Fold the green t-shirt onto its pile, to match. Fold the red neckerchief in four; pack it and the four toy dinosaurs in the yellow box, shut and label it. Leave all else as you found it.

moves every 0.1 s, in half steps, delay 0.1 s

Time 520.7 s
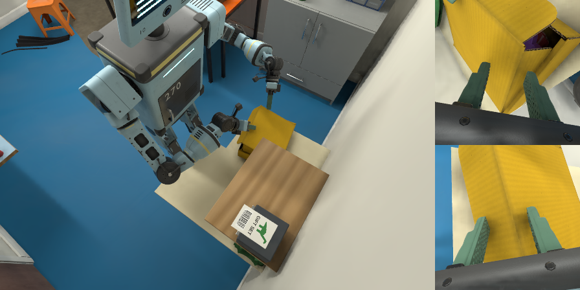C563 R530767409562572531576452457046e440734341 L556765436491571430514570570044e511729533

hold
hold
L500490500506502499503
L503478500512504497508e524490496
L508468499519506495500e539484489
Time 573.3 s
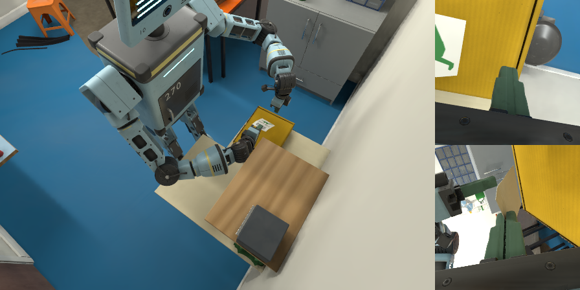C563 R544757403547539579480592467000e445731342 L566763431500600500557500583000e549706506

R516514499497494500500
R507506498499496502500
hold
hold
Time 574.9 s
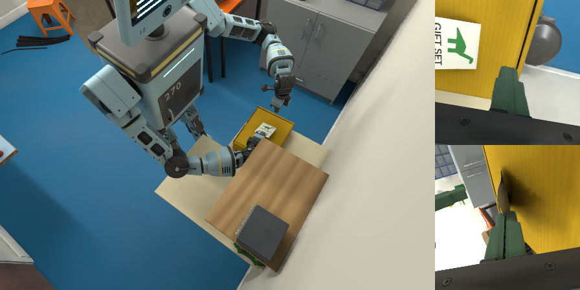C563 R546771401538547579480588457000e450730346 L566763431500600500557500582000e549706506

R496528495487500507500
R498522496488500506500
R498516499492500504500
R498508499496500502500
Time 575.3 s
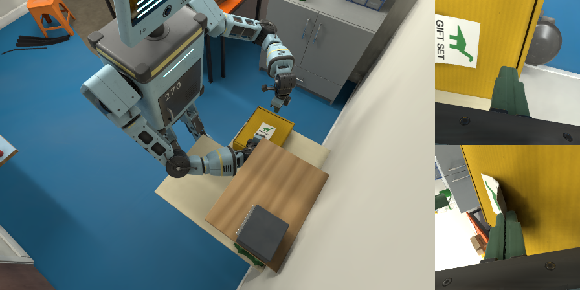C563 R545776400536556575476583450000e451729346 L566763431500600500557500583000e549706506

hold
hold
hold
L490512487
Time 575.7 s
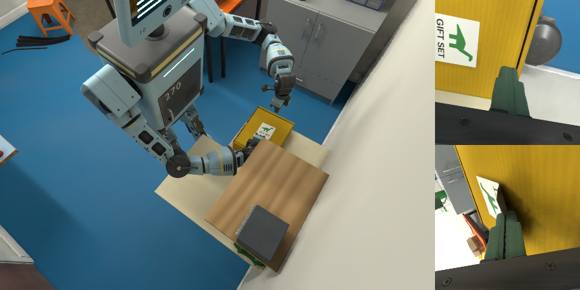C563 R545777400536557574475582449000e451729346 L566763431500600500557500582000e549706506

L479526471
L470540457
L465544450
L468542457
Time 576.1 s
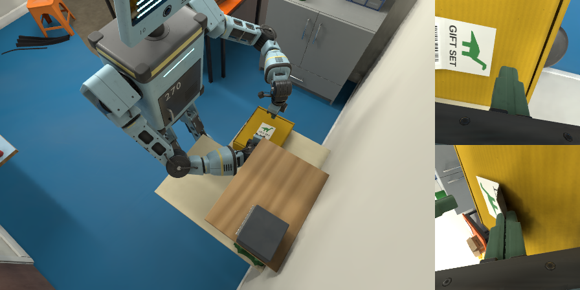C563 R545777400536557574475582449000e451729346 L560771422500600500557500582000e549712498

L476534469
L484528478
L488524483
L495520491
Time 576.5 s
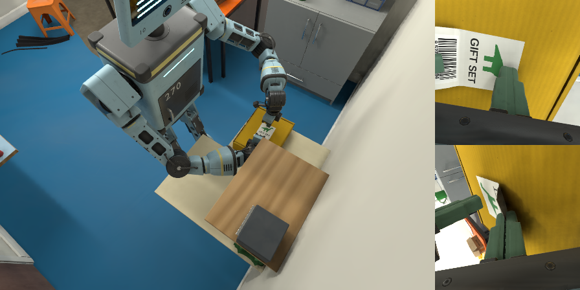C563 R545777400536557574475582449000e451729346 L556778417500600500557500582000e547716493

L498516496
L500510500
L502506501
L502506501499500502500
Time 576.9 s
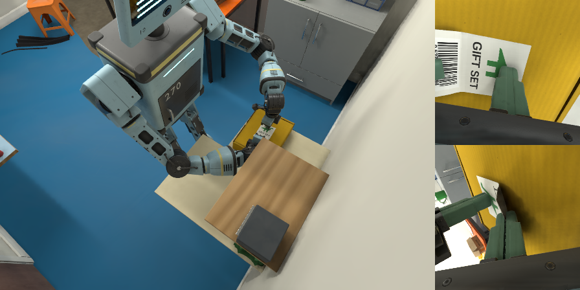C563 R545777400536557574475582449000e451729346 L556780416500600500557500582000e547717492

hold
hold
R502498501498500499514
R502498504498500499509
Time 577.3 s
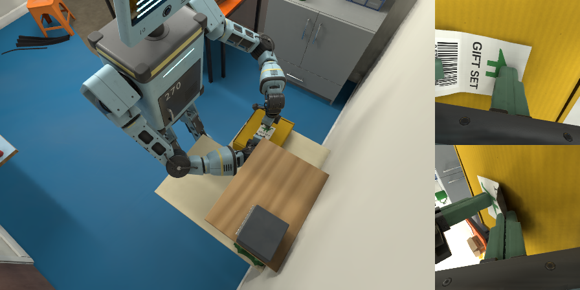C563 R545777400536557574475582449008e451729346 L556780416500600500557500582000e547717493

R503496502
R502494504500500500504
R502494501
R500496497
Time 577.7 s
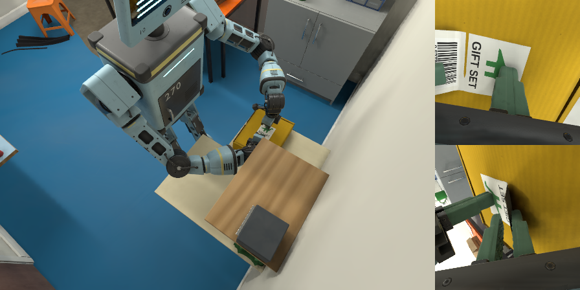C563 R545776400536557574475582449012e452728346 L556780416500600500557501582000e547717493

R493498489
R486498479
R482500471
R481498470
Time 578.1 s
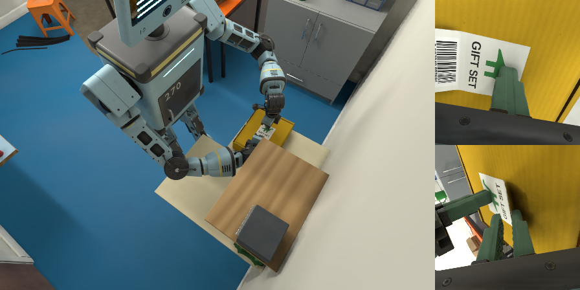C563 R543775396536557574475582448012e449729343 L556780416500600500557501582000e547717493

R479500468
R479500468
R481500472
R486498479
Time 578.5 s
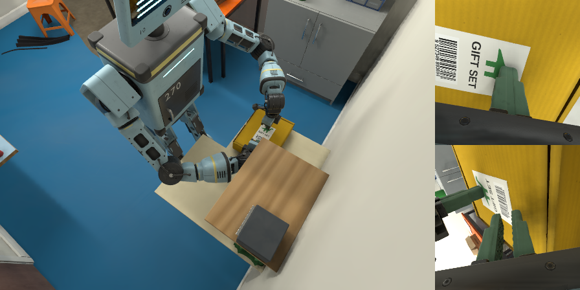C563 R538775389536557574475582449012e444729338 L556780416500600500557501582000e547717493

R493500489
hold
hold
hold
R498498496504502498500
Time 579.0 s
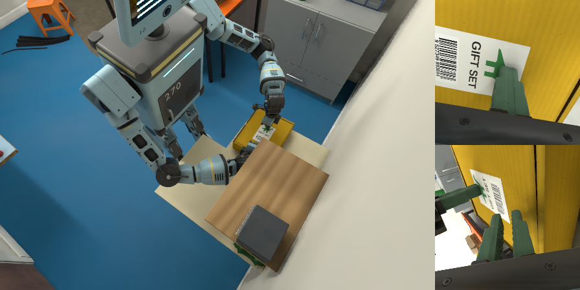C563 R537775389536557574475582449012e443729337 L556780416500600500557501582000e547717493

R495498494507504498500
R493500489509508495500
R493500489513508493500
R495502494512506494500
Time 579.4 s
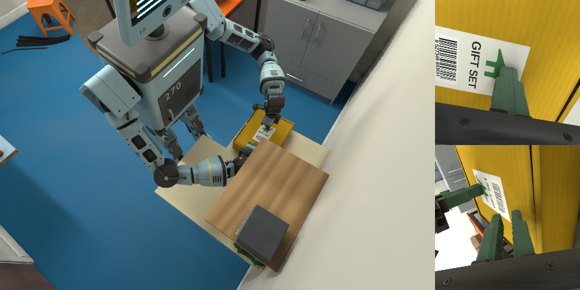C563 R536775387540552575476586454012e438732337 L556780416500600500557501582000e547717493

R500504497508506496500
R501508498
R500510500
R500510500
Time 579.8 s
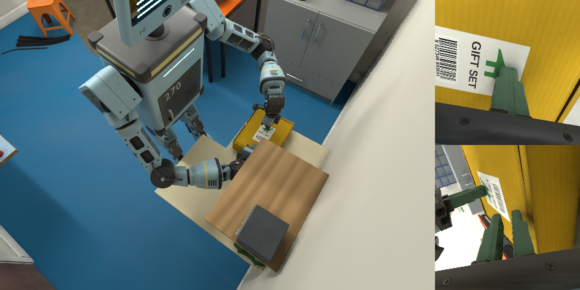C563 R535776386544547577477588460012e437734338 L556780416500600500557501582000e547717493

R500510500
hold
hold
L500502500
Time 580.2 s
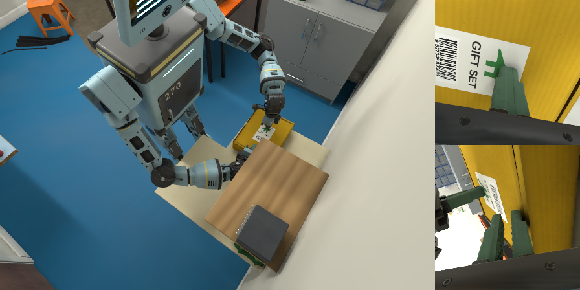C563 R535777386544546577477589460011e437734338 L556780416500600500557500582000e547717493

L498504499
L493504489
L485504481
L478506470
L475506463
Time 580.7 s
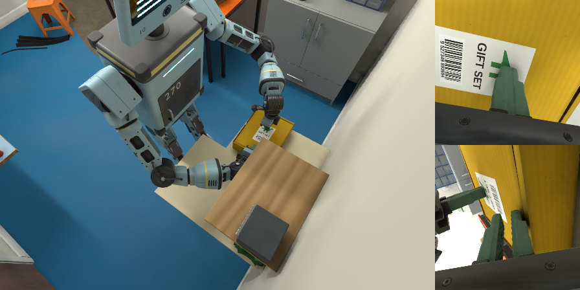C563 R535777386544546577477589460011e437734338 L554780414500600500556500583000e546718490

L472504461
L472504461
L474506462
L473504464e489516469
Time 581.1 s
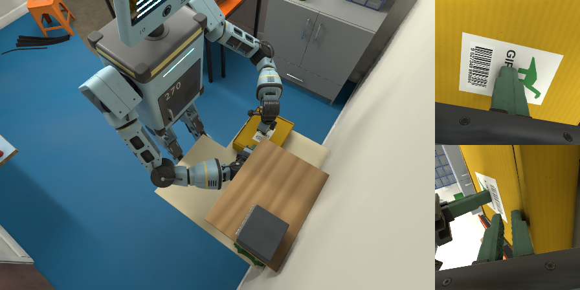C563 R535777386544546577477589460011e437734338 L549780406501600501556499583000e546719483

L474504462
L475504463
L479504468
L481504475
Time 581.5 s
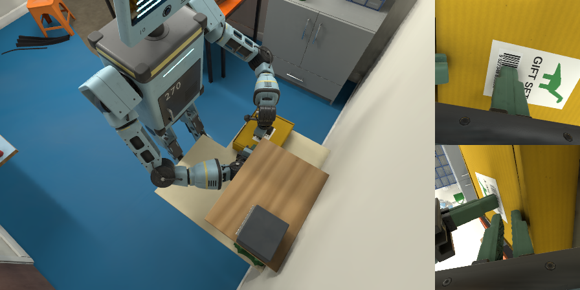C563 R535777386544546577477589460011e437734338 L545780400500600501556499583000e544721476

hold
L493504492
hold
hold
L507504491
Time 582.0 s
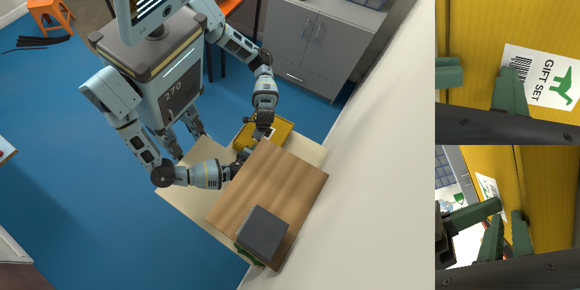C563 R535777386544546577477589460011e437734338 L543780398500600500556500583000e544721475

L517504485
L526504482
L531506483
L530506498
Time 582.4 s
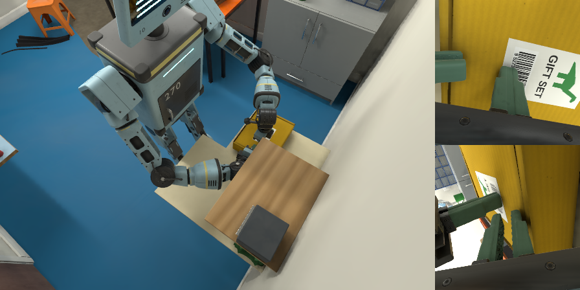C563 R536777386545546577477589460011e437734338 L546780396499600500557500582000e544720472

L525506514
L531506532
L534506544
L538506552
